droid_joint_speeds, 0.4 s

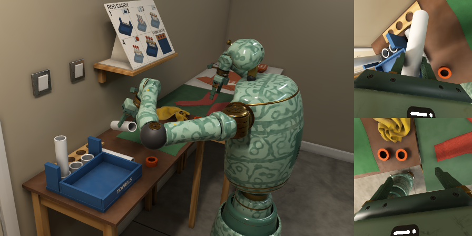R joints 41 72 -2 141 -150 150 172, 358 -338 175, 19 1 -98, 1 -100 -1, 110. L joints 97 54 -73 117 105 -120 54, 550 273 175, 46 16 -87, -61 -66 -44, 41. Torso joints 244. Base. Camera -149 1322 805, 37 -83 -42, -90 -43 7

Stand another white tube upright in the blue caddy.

[0.00, 0.00, 0.00, 0.00, 0.00, 0.00, 0.00, 0.00, 0.17, 0.14, -0.04, -0.04, 0.27, -0.47, -0.95, 0.72, 0.000, 0.000, 0.000, 0.000]
